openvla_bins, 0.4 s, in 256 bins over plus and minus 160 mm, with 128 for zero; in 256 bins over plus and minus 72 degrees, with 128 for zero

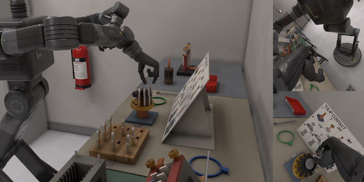R 56 -43 1106, 4 93 36, 99 -9 13, 11, tips 15 28 124, 15 66 126, 7 43 73, -10 40 65, -21 39 59. L -150 -205 1329, 1 94 35, 55 -30 78, 30, tips 16 -16 107, 16 -78 108, 6 -43 74, -10 -40 66, -21 -39 59. Base. Camera 1430, -1 -93 -36

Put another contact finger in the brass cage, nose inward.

113 144 70 129 185 151 31 128 128 128 128 128 128 128 128 129 128 128 128 128 128 129 128 128 128 128 128 128 79 128 128 128 128 128 128 128 128 128 128 128 128 128 128 128 128 128 128
